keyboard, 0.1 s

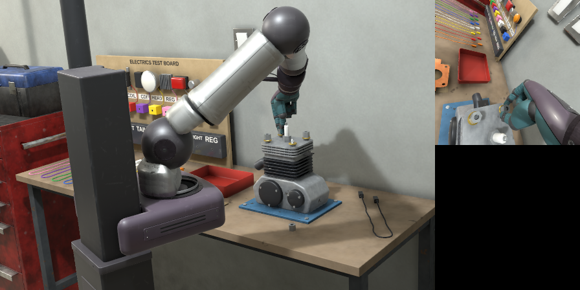R 153 434 1726, 1 100 -1, -16 2 99, 4, tips 15 33 124, 16 60 124, 7 45 63, -10 43 56, -22 42 51. Base. Camera 1451, -2 26 97, 100 7 0

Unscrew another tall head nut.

> q11 x4 thumb 1 1 -1
